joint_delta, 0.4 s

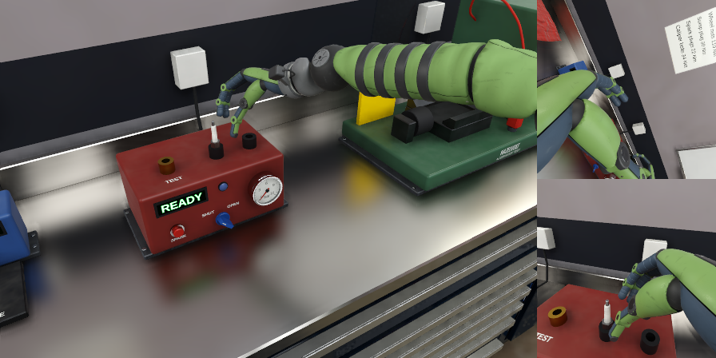R joints -19 43 -13 64 30 18 -13, 883 -52 242, 31 51 -80, 94 -4 33, 42, tips 15 12 146, 23 69 144, 6 70 144. L joints 31 -7 -5 104 81 57 -5, 561 436 448, 50 -86 11, -85 -46 25, 118, tips 15 27 141, 23 -110 144, 6 -110 144. Torso joints 416. Camera 166 280 649, 70 -41 -58, -52 -85 -2

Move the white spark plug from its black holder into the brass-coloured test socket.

R484539494483498477513484t499509500i500492500m500492500
